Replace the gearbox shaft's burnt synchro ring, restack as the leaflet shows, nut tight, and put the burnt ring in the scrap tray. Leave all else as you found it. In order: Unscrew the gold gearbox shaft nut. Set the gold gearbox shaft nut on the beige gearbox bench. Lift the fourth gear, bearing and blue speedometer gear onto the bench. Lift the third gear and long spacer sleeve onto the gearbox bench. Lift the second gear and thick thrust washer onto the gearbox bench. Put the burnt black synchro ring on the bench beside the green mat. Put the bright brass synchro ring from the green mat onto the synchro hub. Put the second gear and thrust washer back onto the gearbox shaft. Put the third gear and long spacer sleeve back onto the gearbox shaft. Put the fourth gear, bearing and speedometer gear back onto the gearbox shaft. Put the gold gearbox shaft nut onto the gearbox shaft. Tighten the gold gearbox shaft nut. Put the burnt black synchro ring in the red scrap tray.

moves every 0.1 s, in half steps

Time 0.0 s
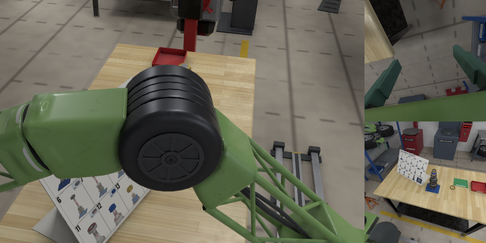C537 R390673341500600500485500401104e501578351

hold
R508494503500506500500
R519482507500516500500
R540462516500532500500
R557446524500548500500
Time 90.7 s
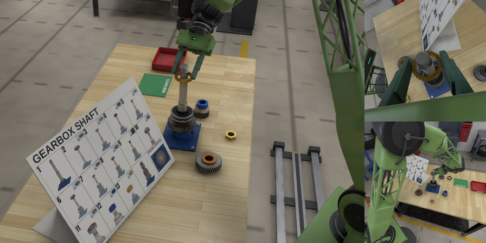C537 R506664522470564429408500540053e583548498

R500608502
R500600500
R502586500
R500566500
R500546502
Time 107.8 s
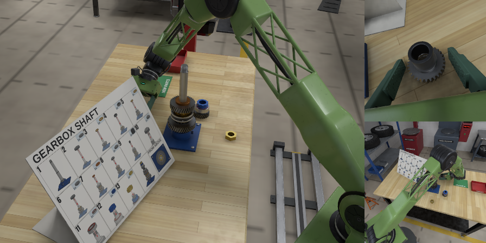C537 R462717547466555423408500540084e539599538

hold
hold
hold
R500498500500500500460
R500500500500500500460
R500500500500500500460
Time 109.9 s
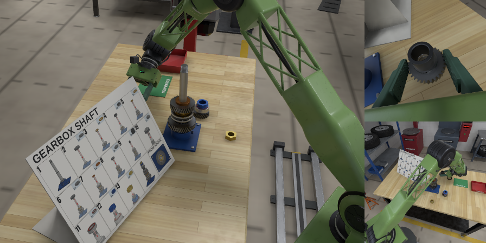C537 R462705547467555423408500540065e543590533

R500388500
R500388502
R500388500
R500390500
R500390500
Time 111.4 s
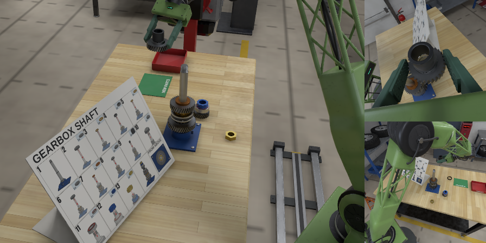C537 R488640532466555424409500541065e577552504

R592500450
R576508460
R556518472
R532526484
R513530494
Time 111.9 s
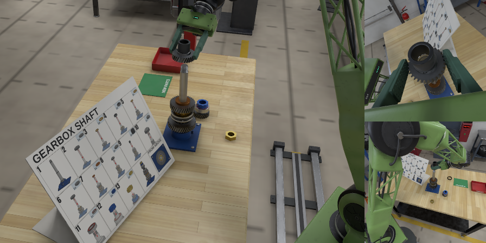C537 R505643523466555423409500540065e588546496

R504520501
hold
R502498500
hold
R500500500
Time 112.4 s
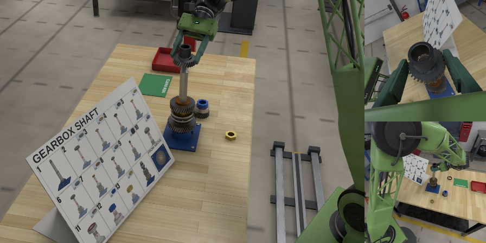C537 R506647523466555423408500540065e587546497

R500510500
R500520500
R500528502
R500532500
R500534500
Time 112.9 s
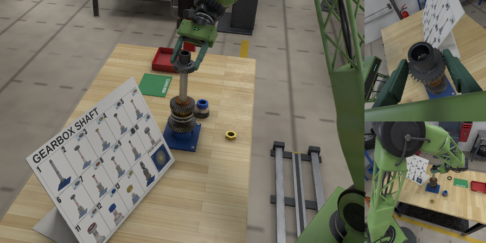C537 R506653523466555423408500540065e585548500

R500532500
R500538502
R500542500
R500548500
R500554500
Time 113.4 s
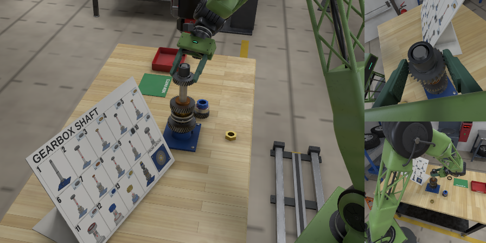C537 R506663523466555423408500540065e581551505

R500560500498500500500
R500558500
R500548500
R500536500
R500524500
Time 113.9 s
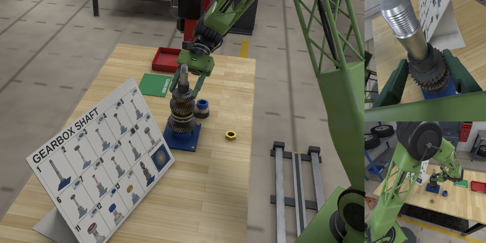C537 R506678523466554423408500540065e575557512

R500518500
R500508500
hold
hold
R500498500500500500500
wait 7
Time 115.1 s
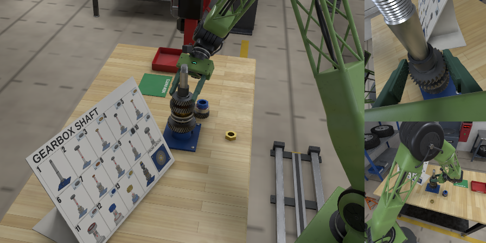C537 R506681523466554423408500540065e574558513

R500500500500500500513
hold
hold
hold
hold
hold
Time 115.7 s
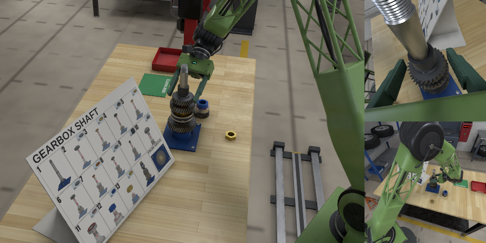C537 R506681523466554423408500540078e574558513

R506492513
R512482528502500498500
R521468549
R528458562
R532456573502500498500
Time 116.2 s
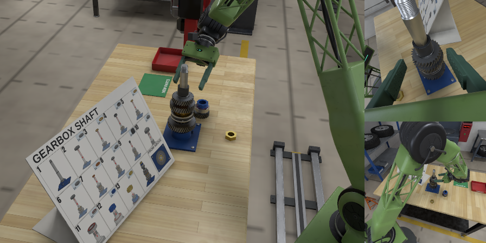C537 R511673534467555423408500540078e579557515

R532464571508500497500
R530492561521500491500
R526520548534500485500
R523546538549500479500
R524562534558500474500
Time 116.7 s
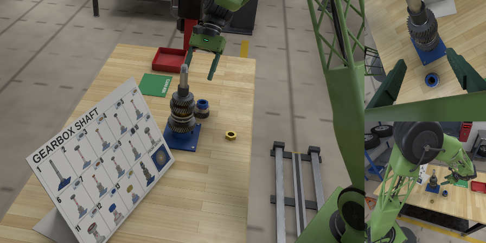C537 R518675548473575439408500540078e585554512

R524568534564500473500
R523572538564500473500
R523576536562500472500
R520580533556500476500
R513564522541498483500
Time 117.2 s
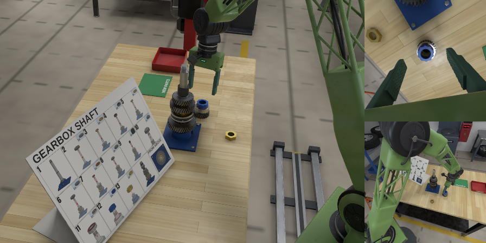C537 R524695557495599488409500540078e580550502

R508544513526498489500
R503526506513500494500
hold
R500500498502500500500
R500500498
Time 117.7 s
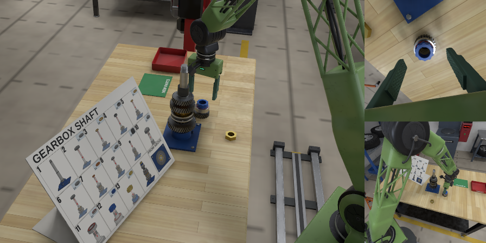C537 R525701559500600500408500540078e577551501

hold
hold
hold
R500514500500500500493
R502532502
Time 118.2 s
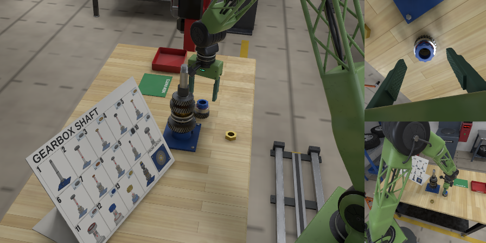C537 R525703558500600500408500540075e577552502

R500554502
R500564500
R500562498
R500550500
R500538500
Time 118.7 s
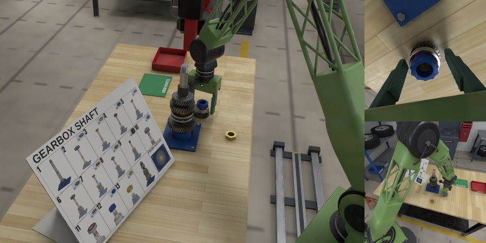C537 R525718559500600500408500540071e570558510

R500530500
R500516500
R500506500
hold
hold
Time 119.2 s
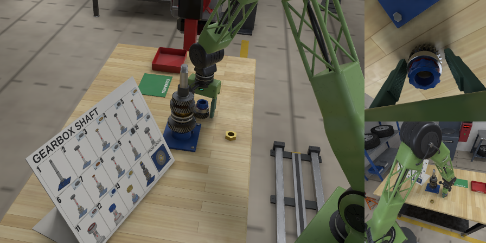C537 R525721559500600500408500540071e568560512

R500500500500500500460
R500500500500500500460
R500500500500500500460
R500500500500500500460
R500500500500500500490
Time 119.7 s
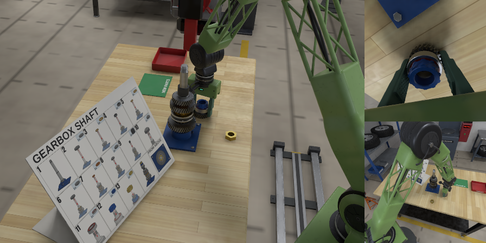C537 R525721559500600500408500540054e568560512

R500500500500500500490
R500500500500500500490
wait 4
R500486500
R500470500
R500446500
R500426500
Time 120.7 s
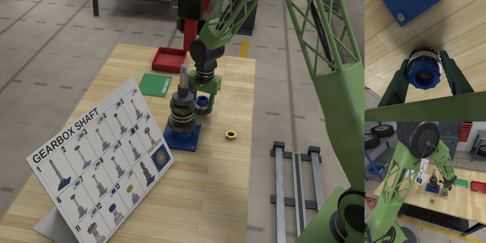C537 R525715559500600500408500540054e570557509

R500406500
R500394500
R500390500
R500390500
R500390502
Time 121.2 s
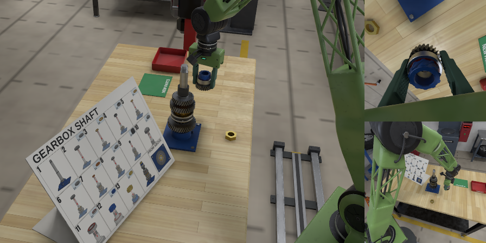C537 R525688559500600500408500540054e583547495

R500390500
R500390500
R500392500
R496392497
R493396489
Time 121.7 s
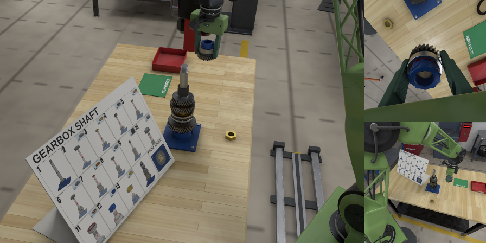C537 R525662559500600500408500540054e593540483

R484412469
R475434450
R459460430
R451480414
R448492408
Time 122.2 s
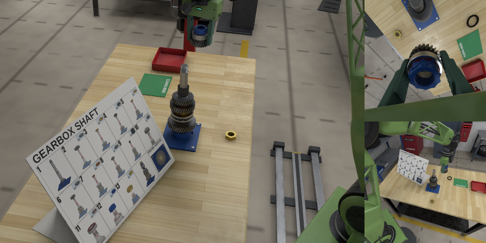C537 R517644544500600500408500540054e597536472

R452498410
R460508426
R469516445
R484526469
R494530487
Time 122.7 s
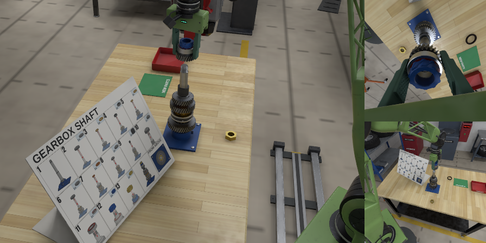C537 R508646527500600500408500540054e594536466

R499518496
hold
R500498500
hold
hold
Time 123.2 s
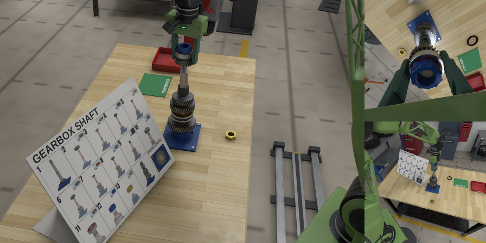C537 R507650526500600500408500540054e593536466

hold
R504508501
R506518499
R504524499
R500526500
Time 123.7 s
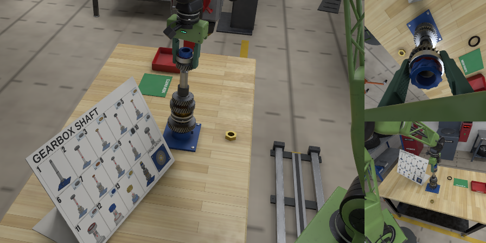C537 R508654526499600500408499540054e592536467

R500532500
R500532500
R502528500
R504534501
R504532499
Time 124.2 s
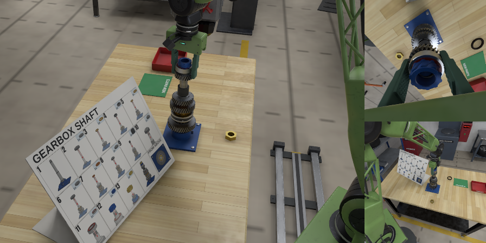C537 R507663526499600500408499540054e589538469

R506532499
R506530499
R506526499
R506520499
R506516499
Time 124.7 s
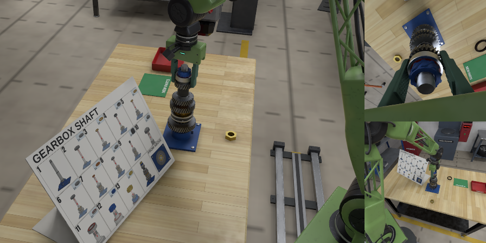C537 R507670526499600500408499540054e585539472

hold
hold
hold
R502496500500500500500
hold
hold
hold
R500498500
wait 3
R500500500500500500512
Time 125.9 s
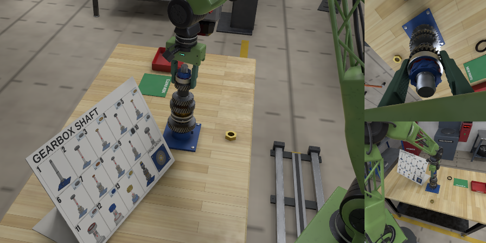C537 R507671526499600500408499540054e585539472

hold
hold
hold
hold
hold
R502482500
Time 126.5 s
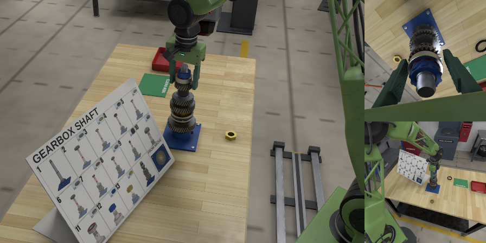C537 R507671526499600500408499540066e585539472

R504460501498500498500
R504430499
R504412501
R516416500500492500500
R534438501500484500500
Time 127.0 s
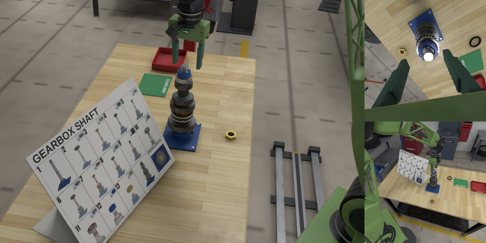C537 R510652526500600500407500536066e593536467

R564466501500468500500
R591486503500454500500
R605502503500446500500
R609514503500442500500
R603534502500438500500
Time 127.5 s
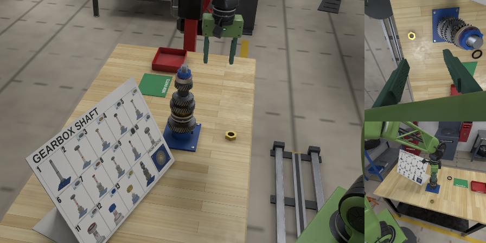C537 R533650526499600500400499497066e610531460

R589558502500436498500
R560584502500438498500
R538600501500444498500
R520610501500450498500
R512610500500456500500
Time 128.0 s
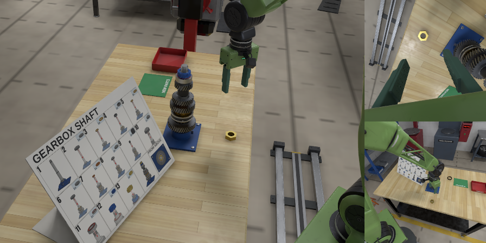C537 R548673527500600500416500446066e608533465

R510610501500458500500
R508612501502460500500
R506610501502470500500
R504602499500480500500
R502580500500490500500
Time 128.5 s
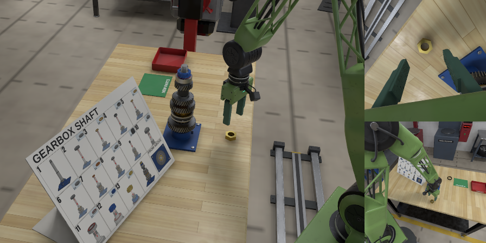C537 R550704527500600500438500422066e591540483

R502552500
R502524498
R500508500500500500500
hold
hold
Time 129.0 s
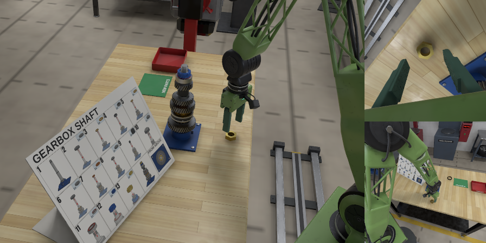C537 R550709527500600500438500421066e586543488

R500512500500500500484
R500528500
R498544502500498500500
R500550500
R500544500
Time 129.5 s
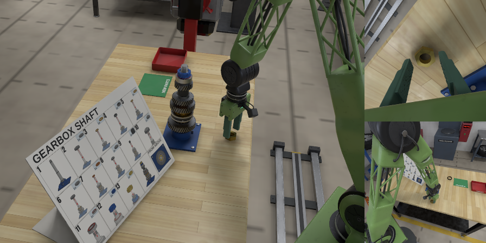C537 R550719527500600500439500421050e580547495

R500530500
R500514500
hold
R500500500
hold
R500500500500500500460
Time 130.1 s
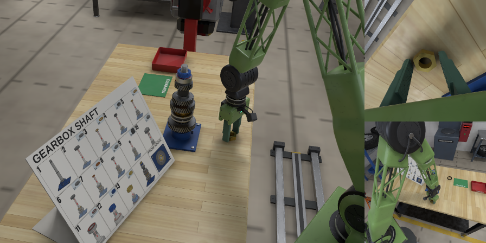C537 R550722527500600500439500421050e577550498

R500500500500500500460
R500500500500500500460
R500500500500500500460
R500500500500500500490
R500500500500500500490
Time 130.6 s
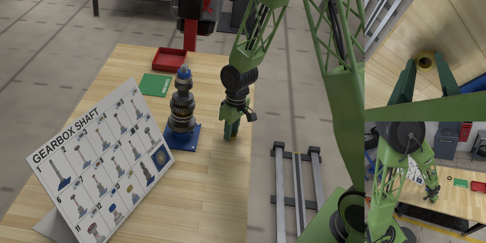C537 R550722527500600500439500421035e577550498

R500500500500500500490
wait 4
R500484500500492500500
R498462500500484500500
R496434499500472500500
R492416501500462500500
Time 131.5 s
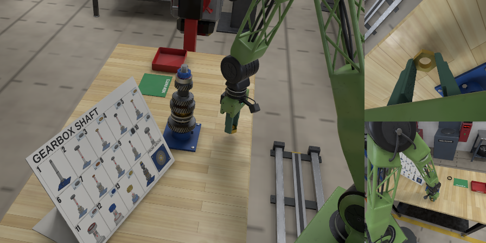C537 R549712527500600500452500412035e583546492

R492402499500458500500
R492396499500456500500
R492396499500454500500
R490396501500454500500
R490398501500454500500
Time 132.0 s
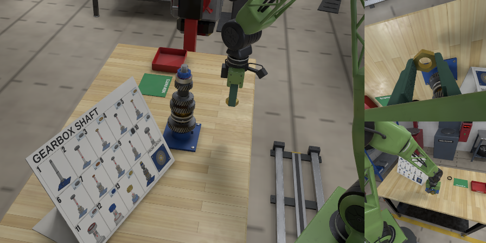C537 R547684527500600500492500400035e600535473

R492398501500454500500
R492396499500456500500
R490396501500454500500
R484398500500452500500
R476404501500448498500
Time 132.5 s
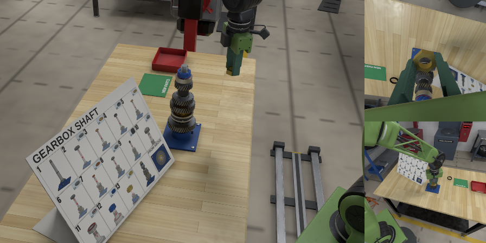C537 R543656527500600500536500407035e613531459

R456420498500442498500
R436440499500436500500
R415466498498434500500
R403486499498434500500
R397498500500434502500
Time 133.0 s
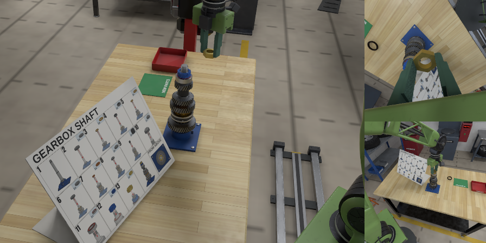C537 R526644526501600500579499438035e607532460

R402502496500438502500
R422514497500450502500
R441530500500466500500
R472536500500482502500
R488536498500492502500
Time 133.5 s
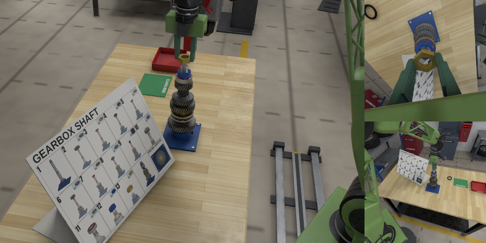C537 R507650526500600500597500474035e593536467

R500522500
R500508500
hold
hold
R500500500
R500504500
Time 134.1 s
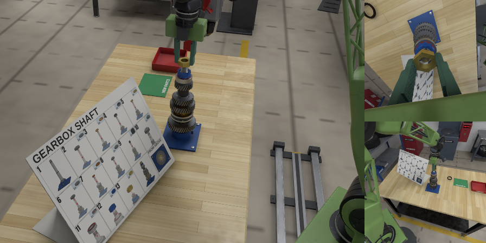C537 R507652526500600500597500475035e592536467

R500508500
R500508500
R500508500
R500510500
R500510500
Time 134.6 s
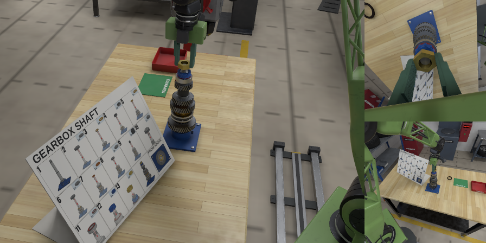C537 R507655526500600500597500475035e591537468

R500508500
R500508500
R500510500
R500500500
hold
hold
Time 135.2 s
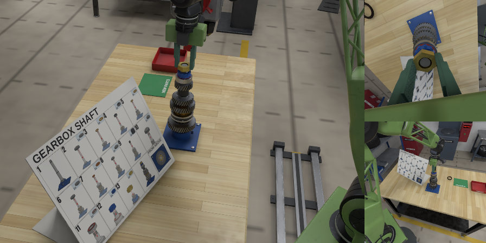C537 R507656526500600500597500475035e590537468

hold
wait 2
R500500500500534500500
R500500500500568500500
R500500500500582500500
R500500500500582500500
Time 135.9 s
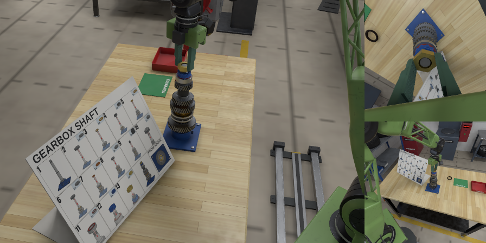C537 R507656526500600500574500433035e590537468

R500500500500582500500
R500500500500582500500
R500500500500582500500
R500500500500582500500
R500500500500582500500
